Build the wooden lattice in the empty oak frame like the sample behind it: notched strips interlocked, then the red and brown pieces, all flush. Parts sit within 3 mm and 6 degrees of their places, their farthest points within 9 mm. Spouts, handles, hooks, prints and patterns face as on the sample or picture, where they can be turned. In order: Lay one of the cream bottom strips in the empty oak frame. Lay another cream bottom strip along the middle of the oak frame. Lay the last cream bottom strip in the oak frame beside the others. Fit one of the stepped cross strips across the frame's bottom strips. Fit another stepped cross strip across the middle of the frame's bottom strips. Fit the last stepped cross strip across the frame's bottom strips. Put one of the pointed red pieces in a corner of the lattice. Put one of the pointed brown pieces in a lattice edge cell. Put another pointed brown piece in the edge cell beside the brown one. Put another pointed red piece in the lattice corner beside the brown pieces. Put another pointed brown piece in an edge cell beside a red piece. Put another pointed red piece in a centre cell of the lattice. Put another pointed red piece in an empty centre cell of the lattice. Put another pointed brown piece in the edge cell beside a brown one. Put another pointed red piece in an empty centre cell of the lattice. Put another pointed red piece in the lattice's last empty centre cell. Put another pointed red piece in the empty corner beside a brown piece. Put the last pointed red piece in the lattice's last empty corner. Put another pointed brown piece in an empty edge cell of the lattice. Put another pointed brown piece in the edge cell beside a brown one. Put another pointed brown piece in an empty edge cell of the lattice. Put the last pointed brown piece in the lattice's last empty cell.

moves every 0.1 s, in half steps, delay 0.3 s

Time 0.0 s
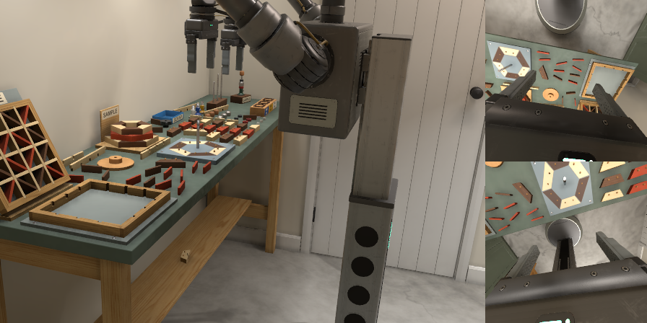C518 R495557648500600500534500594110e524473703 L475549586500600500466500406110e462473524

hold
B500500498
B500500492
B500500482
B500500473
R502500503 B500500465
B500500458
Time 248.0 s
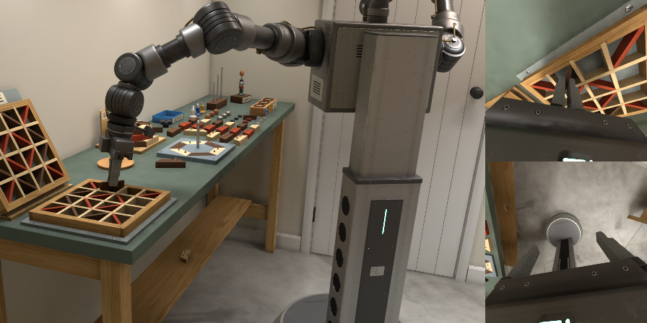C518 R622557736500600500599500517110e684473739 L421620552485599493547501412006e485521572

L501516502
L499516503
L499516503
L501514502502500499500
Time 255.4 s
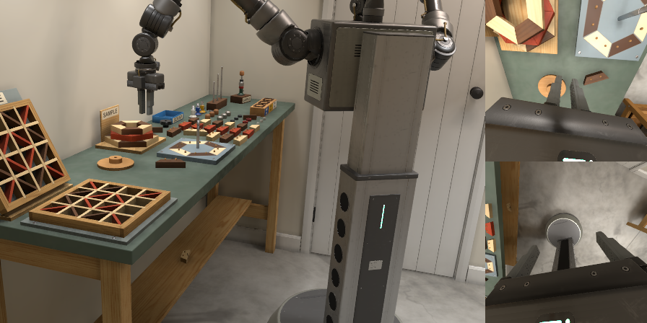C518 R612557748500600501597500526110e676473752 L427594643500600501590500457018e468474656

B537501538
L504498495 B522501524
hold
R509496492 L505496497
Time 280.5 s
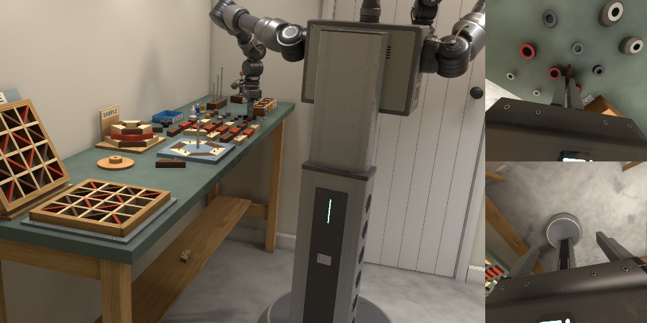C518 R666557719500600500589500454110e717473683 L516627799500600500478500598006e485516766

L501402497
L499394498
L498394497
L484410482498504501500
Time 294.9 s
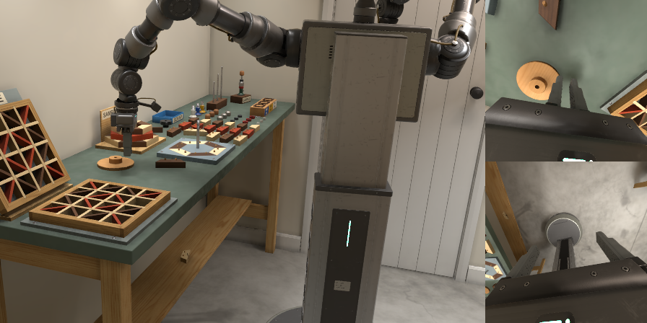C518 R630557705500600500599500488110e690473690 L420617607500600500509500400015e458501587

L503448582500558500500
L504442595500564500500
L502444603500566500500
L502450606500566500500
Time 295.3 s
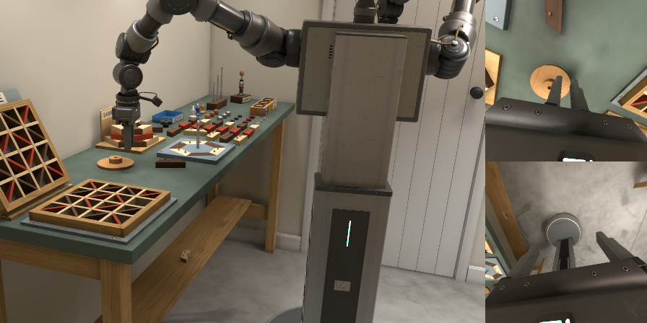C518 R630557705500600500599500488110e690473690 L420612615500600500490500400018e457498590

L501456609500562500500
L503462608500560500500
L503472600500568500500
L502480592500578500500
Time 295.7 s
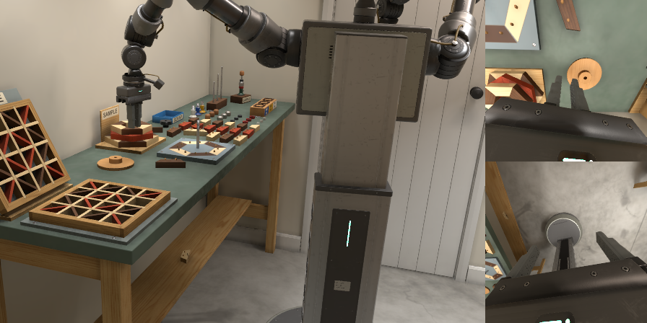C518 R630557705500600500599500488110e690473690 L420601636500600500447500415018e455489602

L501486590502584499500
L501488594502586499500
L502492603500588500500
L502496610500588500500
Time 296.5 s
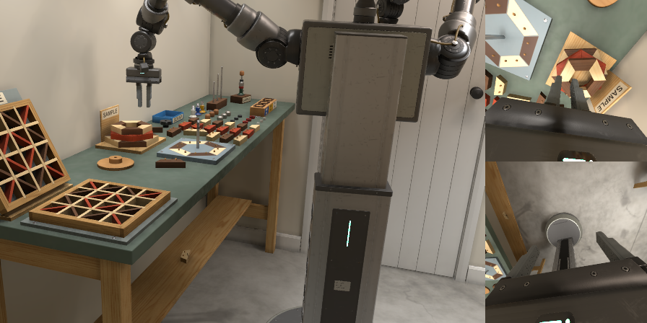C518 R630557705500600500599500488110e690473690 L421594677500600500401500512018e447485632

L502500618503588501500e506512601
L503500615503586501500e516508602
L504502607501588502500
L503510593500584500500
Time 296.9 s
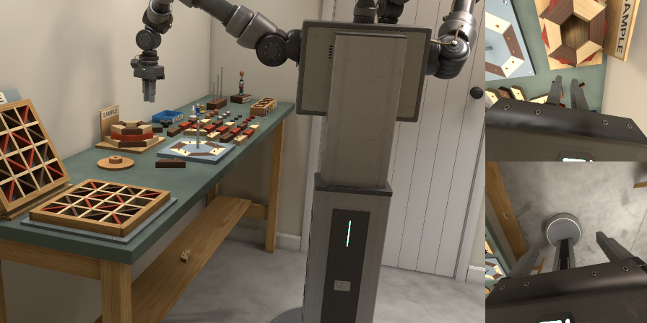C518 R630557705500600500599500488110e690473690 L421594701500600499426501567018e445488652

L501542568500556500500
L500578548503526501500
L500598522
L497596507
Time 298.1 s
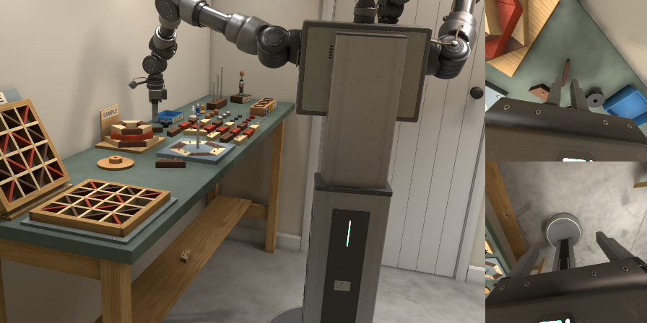C518 R630557705500600500599500488110e690473690 L422619726500600500481500598018e445507682

L500508500
L499518498
L498532497
L497538499
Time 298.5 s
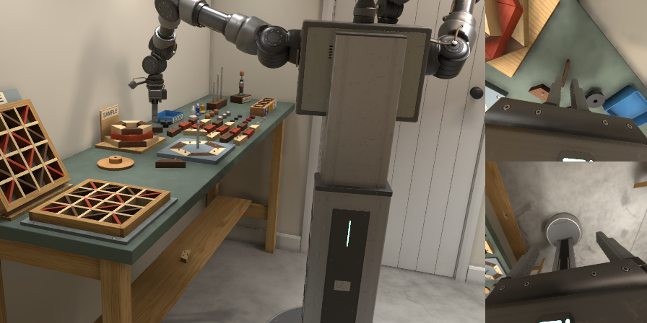C518 R630557705500600500599500488110e690473690 L422619726500600500481500598018e445507682

L499536498
L499526498
L500512500500500500500
hold
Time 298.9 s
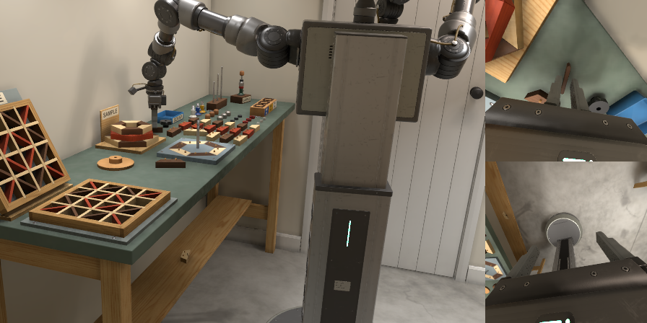C518 R630557705500600500599500488110e690473690 L421626726500600500481500598018e444511684

hold
L500498500500500500482
hold
L500500500
hold
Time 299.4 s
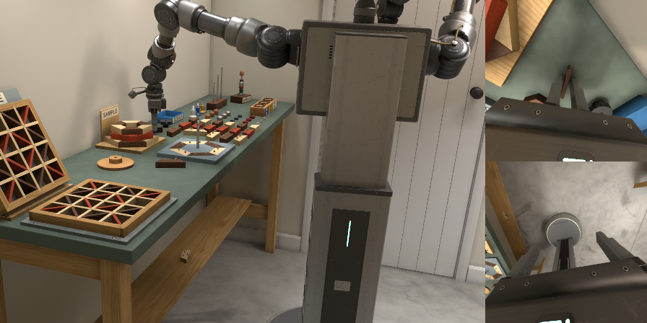C518 R630557705500600500599500488110e690473690 L421628726500600500481500598018e444514685

L502494499
L502470499
L500438500e510452489
L500410500
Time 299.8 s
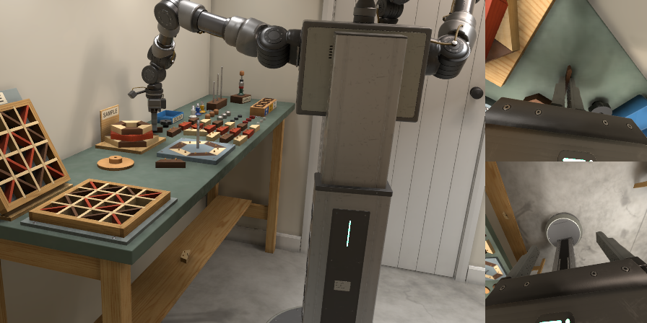C518 R630557705500600500599500488110e690473690 L421628726500600500481500598006e444514685

L502394499
L502386499
L501392494
L501412476499492498500
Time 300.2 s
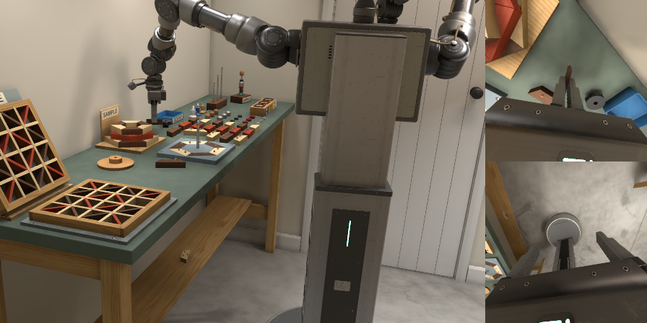C518 R629557705500600500599500488110e690473690 L421617726500600500481500598006e445505682

L503436453499482498500
L504466426500470500500
L505488409498464501500e488476419
L506500399499462498500e490480418
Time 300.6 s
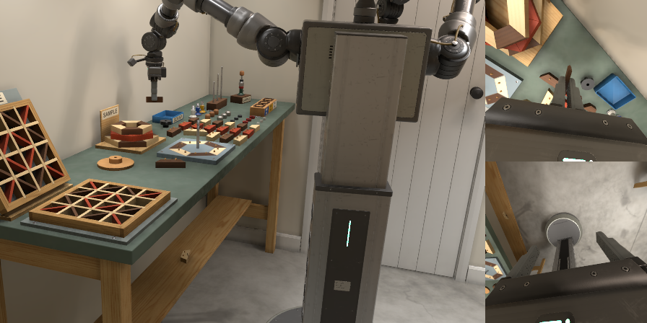C518 R630557705500600500599500488110e690473690 L421596724500600500479500598006e449491676

L506500399499462498500
L508500397500460500500
L508500397498460501500
L506500399498460501500
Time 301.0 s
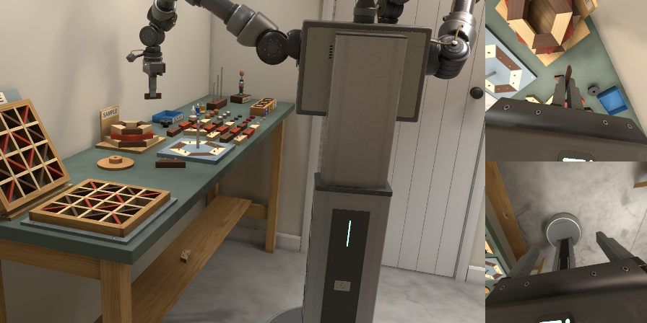C518 R630557705500600500599500488110e690473690 L422592707500600500457500590006e447486659

L507498400499462498500
L507498400499462498500
L507500400500460500500
L506502403498460501500
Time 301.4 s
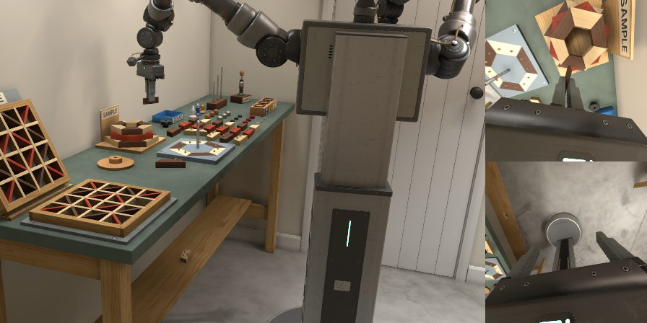C518 R630557705500600500599500488110e690473690 L424592686500600500433499575006e448482642

L506502406500462500500
L506504413500462500500
L506506420499460498500
L504510426497462499500
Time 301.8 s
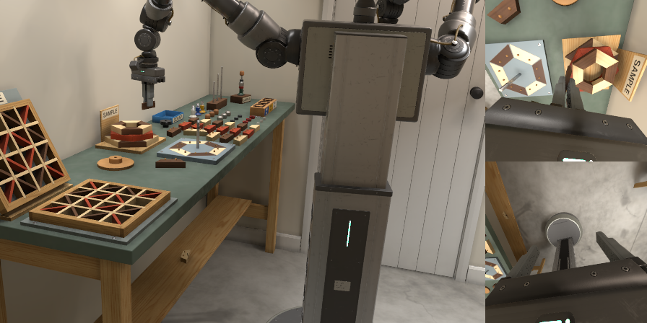C518 R630557705500600500599500488110e690473690 L425592666500600500415500553006e452480626

L505516423498464501500
L506526413500470500500
L505538404500474500500
L506552406500474500500
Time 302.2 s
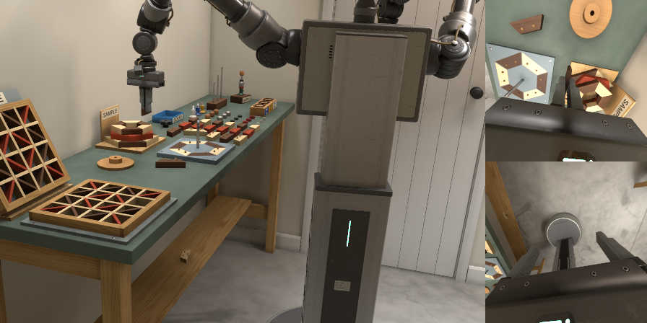C518 R630557705500600500599500488110e690473690 L427593649500600500404500528006e456479615

L506564413498472501500
L506564427500472500500
L504556443500474500500e491530482
L503540460500482500500e488512508
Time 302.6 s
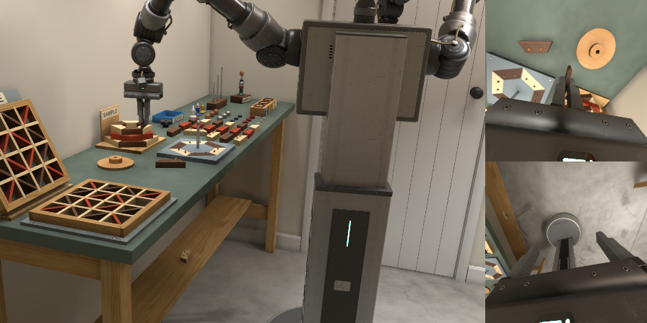C518 R630557705500600500599500488110e690473690 L428601631500600500400500508006e458483603

L502526473
L501514487
L501504494
hold
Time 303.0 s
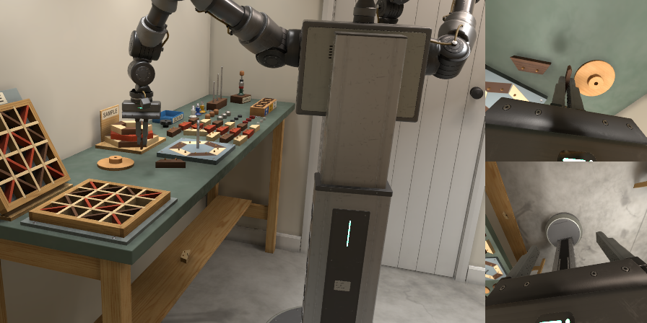C518 R629557705500600500599500488110e690473690 L429612619500600501400500491006e457489598

hold
hold
B498500504
B493500515
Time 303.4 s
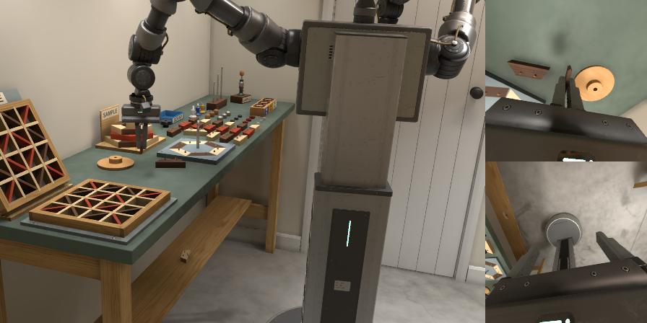C518 R630557705500600500599500488110e690473690 L429614617500600500400500490006e456490598

B486500532
R497498495 L498502494500500500500 B480499548
L498502489 B475499560
B471498567
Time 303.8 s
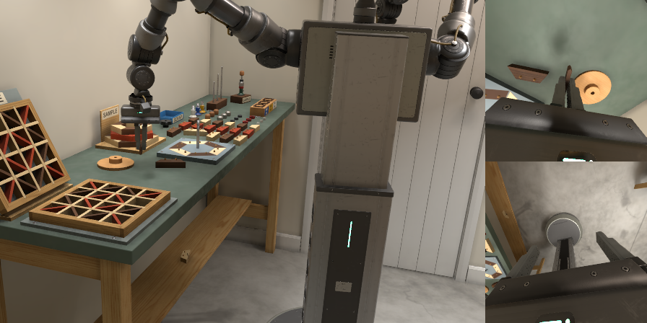C518 R627558705500600500600500491110e688473690 L429614611500600500401500488006e456490595

B469498569
B470498567
R503500501 B473498561
B478499551
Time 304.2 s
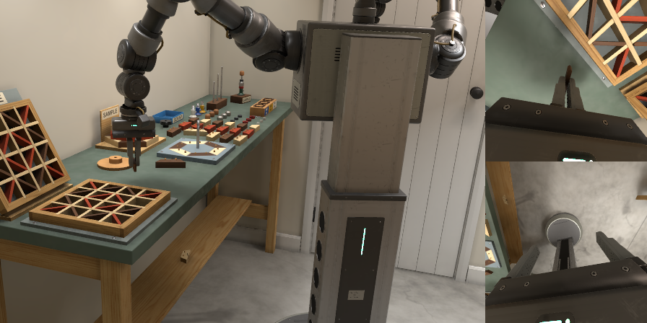C518 R610557698500600500600500509110e674473695 L432614570500600500405500470006e461490563

B484499537
B491499521
R503502505 L500498507
L499498510
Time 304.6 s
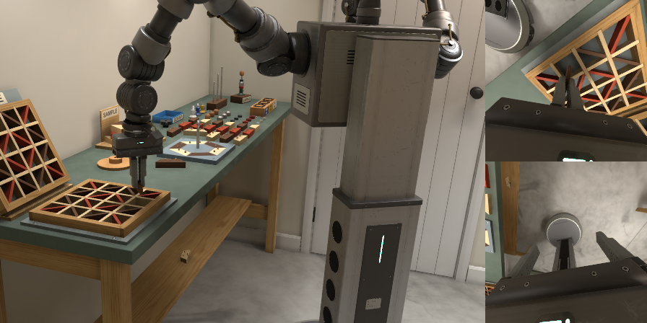C518 R595557689500600500597500526110e658473698 L442614532500600500411500454006e473490528

hold
hold
hold
hold
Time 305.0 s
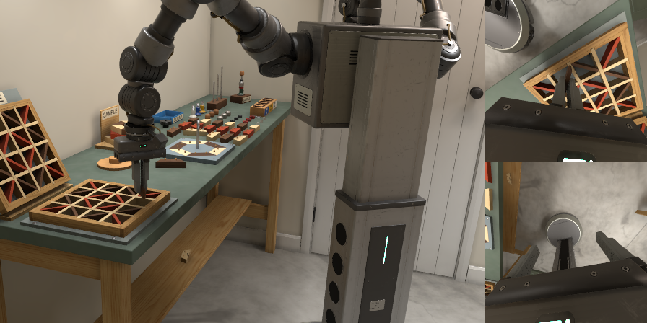C518 R594557689500600500596500528110e655473698 L444614529500600500412500452006e476490522

hold
hold
L498500508505502504500
L494502513510502505500e508500495
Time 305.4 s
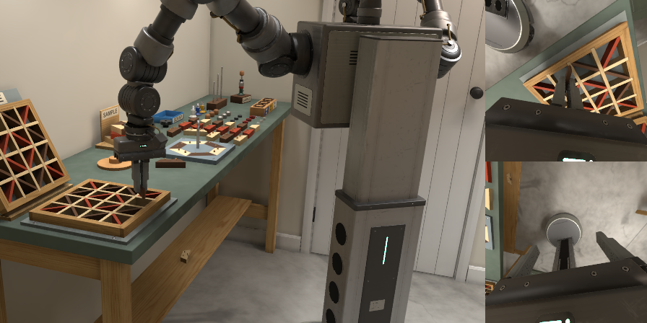C518 R594557688500600500596500528110e655473698 L444614529500600500412500452006e476490522

L495510515512502507500e499504498
L498518511509502503500e491508501
L498520508
L498516504
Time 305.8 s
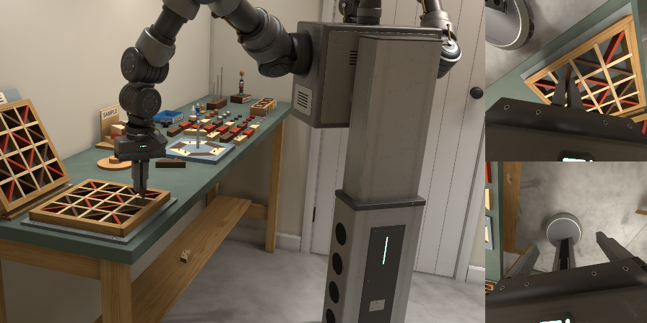C518 R594557688500600500596500528110e655474698 L443614531498600504412500453006e477491521

L498508501
L502504499
hold
hold
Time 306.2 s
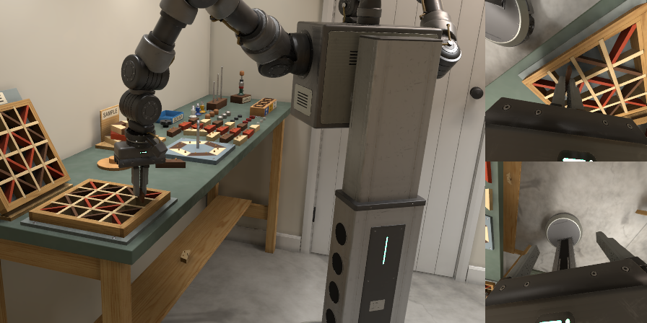C518 R594557688500600500596500528110e655474698 L443618532496600508411500454006e475493521

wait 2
L501500497
L501502494
L501506497
L502510499
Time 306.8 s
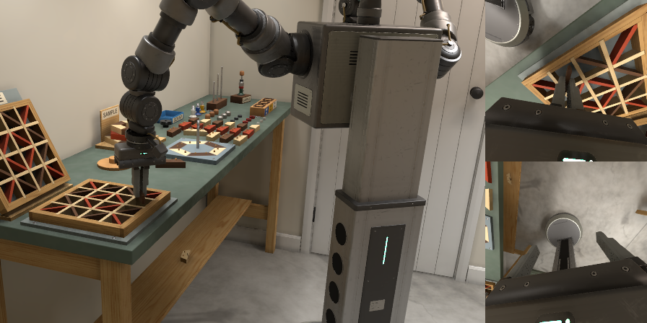C518 R594557688500600500596500528110e655474698 L443618532496600507411500454006e475493521

L502510499
L502508496498500501500
L502506496494500499500
L502508499492500495500
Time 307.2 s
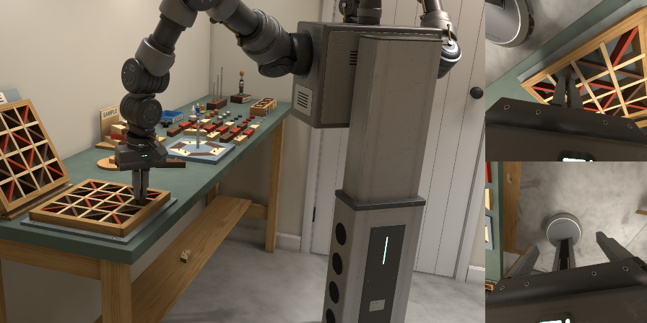C518 R594557688500600500596500528110e655474698 L443620531497600507411500454006e475494521

L500510500492498495500
L501512502493498497500
L500514500496500498500
L500514500496500498500
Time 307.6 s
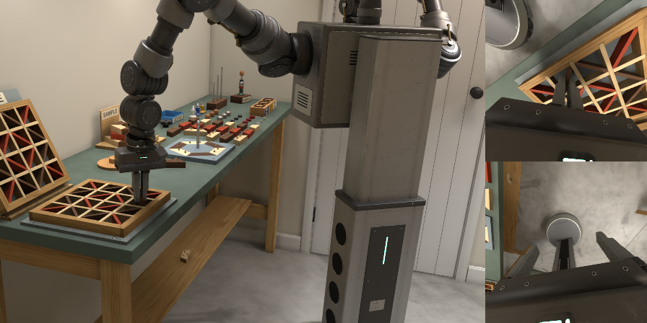C518 R594557688500600500596500528110e655474698 L443621531498600504411500454006e473495522

L500516500
L500516500
L500516500499500498500
L500514500
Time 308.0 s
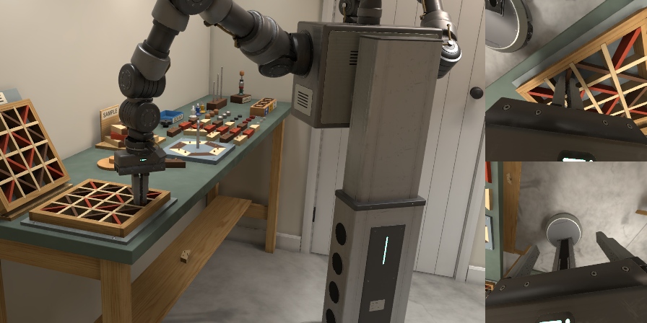C518 R594557688500600500596500528110e655474698 L443623531499600501412499453006e470496523

L500512500
L500500500
hold
hold
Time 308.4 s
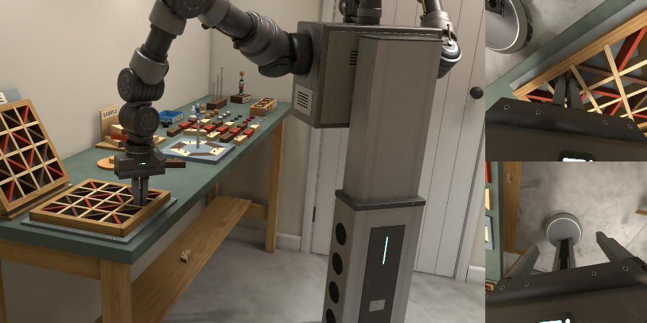C518 R594557688500600500596500528110e655474698 L443626531500600500412500453006e468498524

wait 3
L500500500500500500510
L500500500500500500509
hold
hold
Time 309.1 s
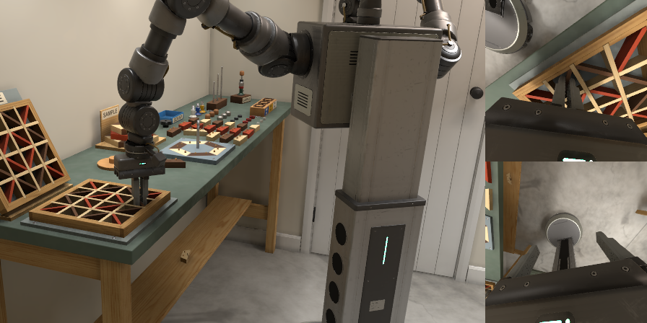C518 R594557688500600500596500528110e655474698 L443626531500600500412500453006e468498524

hold
L500480500
L500450500
L488424496
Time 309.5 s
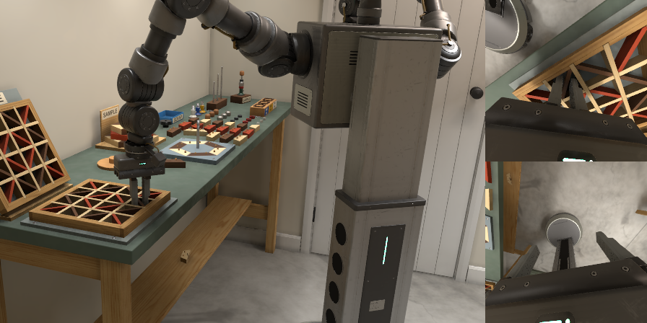C518 R594557688500600500596500528110e655474698 L443626531500600500412500453015e468498524

L469412492500500500535
L443418485
L420432480
L406444475
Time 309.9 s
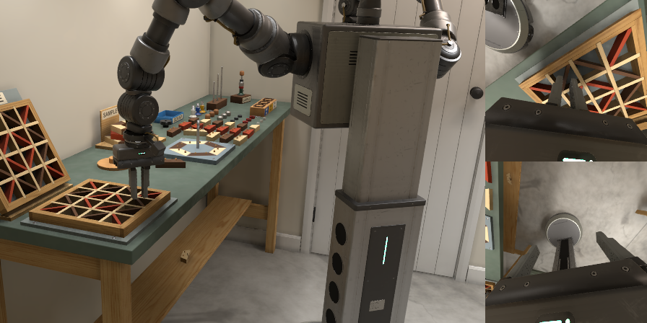C518 R594557688500600500596500528110e655473698 L442617531500600500412500453015e471491525

L403448475
L404446474
L407444474
L413446475
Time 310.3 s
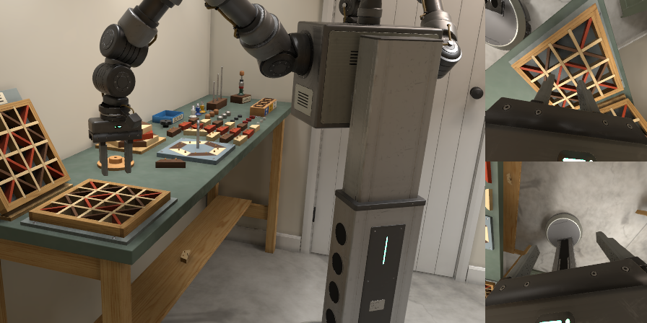C518 R594557689500600500596500528110e655474698 L428602527500600500412500453050e471484531

L417450478
L431462482
L455476489
L477488494
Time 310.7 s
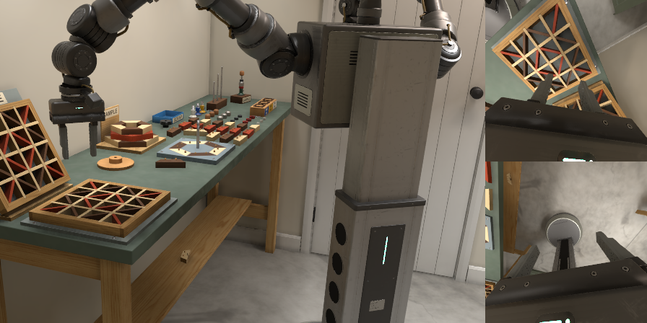C518 R594557688500600500596500528110e655474698 L409591522500600500412500453050e463486537

L492494495
hold
L502498499
hold
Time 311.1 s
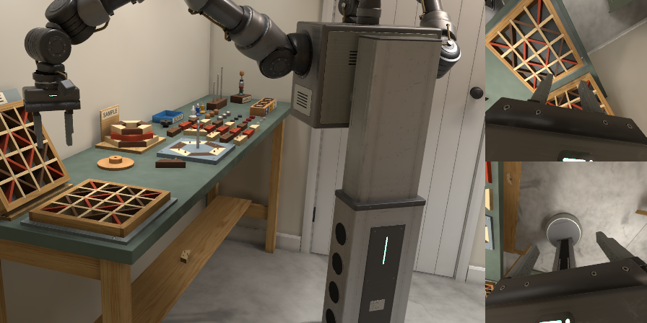C518 R594557688500600500596500528110e655474698 L398586519500600500412500453050e458489541

hold
hold
hold
hold
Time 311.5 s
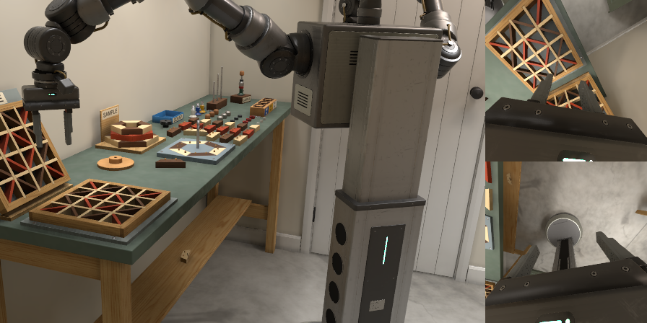C518 R594557688500600500596500528110e655474698 L398585519500600500412500453050e458489542

hold
hold
hold
hold
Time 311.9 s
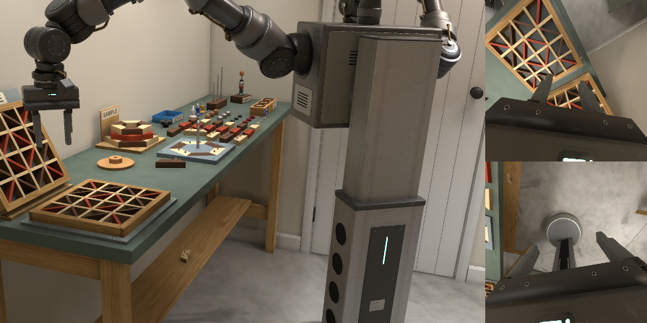C518 R594557688500600500596500528110e655474698 L398585519500600500412500453050e458489542

hold
hold
hold
hold
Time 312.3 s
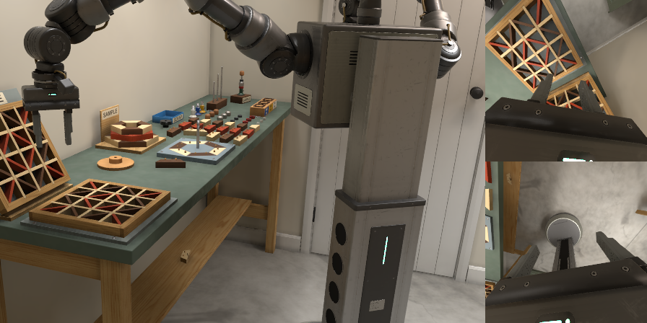C518 R594557688500600500596500528110e655474698 L398585519500600500412500453050e458489541

done
